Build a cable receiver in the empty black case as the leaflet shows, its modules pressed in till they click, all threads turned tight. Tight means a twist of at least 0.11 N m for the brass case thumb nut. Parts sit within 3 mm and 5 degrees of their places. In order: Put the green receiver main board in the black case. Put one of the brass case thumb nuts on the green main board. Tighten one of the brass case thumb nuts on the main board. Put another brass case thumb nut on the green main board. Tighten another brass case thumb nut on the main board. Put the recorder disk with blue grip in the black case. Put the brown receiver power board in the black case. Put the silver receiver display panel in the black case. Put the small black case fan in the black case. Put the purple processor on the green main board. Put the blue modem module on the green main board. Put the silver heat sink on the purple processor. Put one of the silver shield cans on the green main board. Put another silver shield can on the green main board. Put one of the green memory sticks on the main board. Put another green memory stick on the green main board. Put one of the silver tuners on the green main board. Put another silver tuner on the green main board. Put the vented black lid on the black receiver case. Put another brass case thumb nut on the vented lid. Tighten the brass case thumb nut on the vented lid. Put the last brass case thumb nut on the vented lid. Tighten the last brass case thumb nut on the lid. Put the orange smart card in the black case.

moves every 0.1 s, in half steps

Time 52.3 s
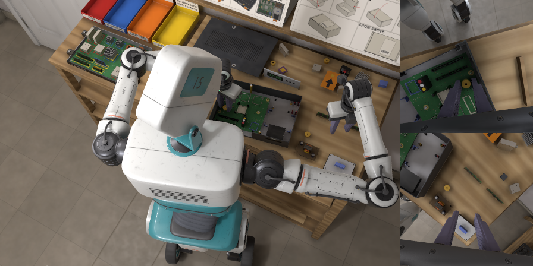C563 R592826411500600500600500510040e599780339 L492853455500600500413500549027e419769454

L500500500500394500500
L500500500500396500500
L500500500500396500500
L500500500498394501500e506488498
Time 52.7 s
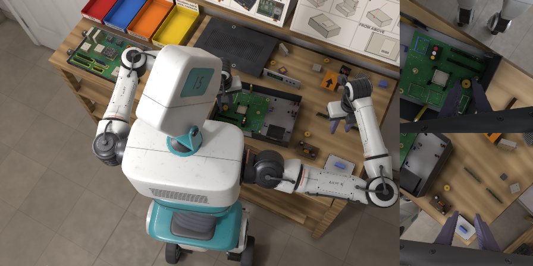C563 R592826411500600500600500510040e599780339 L492853455500600500404500471027e419768454

L500500500498394501500
L500500500501396502500
L500500500500396500500
L500500500500394500500
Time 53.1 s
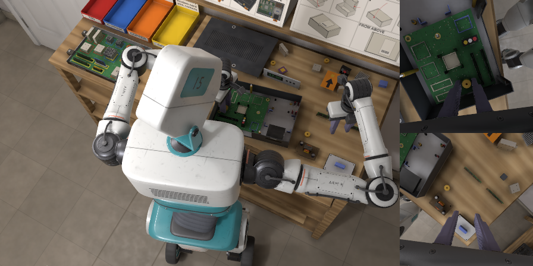C563 R592826411500600500600500510040e599781340 L492853455500600499455499411027e420766454

L500500500500394500500
L500500500500396500500
L500500500501396502500
L500500500501396502500
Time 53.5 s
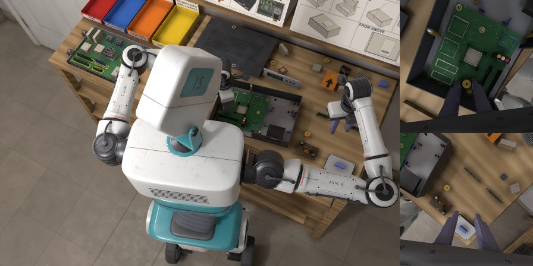C563 R592826411500600500600500510040e599780340 L492853455499600499534500406027e420765454

L500500500500394500500
L499500498500394500500e503484498
L500500500500396500500
L500500500501396502500
